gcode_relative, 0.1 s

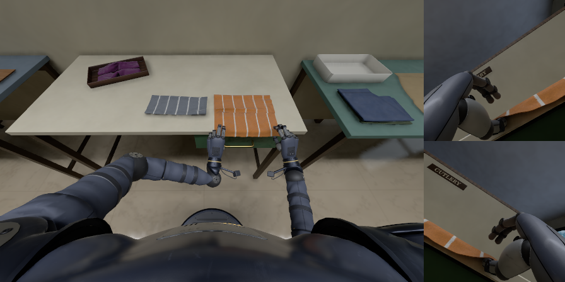R 523 -307 854, 95 16 -26, 26 4 97, 33, tips 15 24 124, 23 72 125, 6 72 125, -10 40 66, -21 39 59. L 523 -45 854, 96 -12 -26, -26 3 -97, 34, tips 15 -22 124, 24 -71 126, 6 -71 125, -10 -40 66, -21 -39 59. Base. Head 0 57. Camera 120 0 1403, 54 0 -84, 0 -100 0

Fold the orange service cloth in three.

T1 G91 G1 X0.4 Y-0.1 Z0.8 A0.0 B0.0 C0.0 S27.2
T1 M100 (thumb) 0.5 1.3 -0.1
T2 G91 G1 X0.1 Y0.4 Z0.2 A0.0 B0.0 C0.0 S25.4
T2 M100 (index) 0.0 0.9 0.0
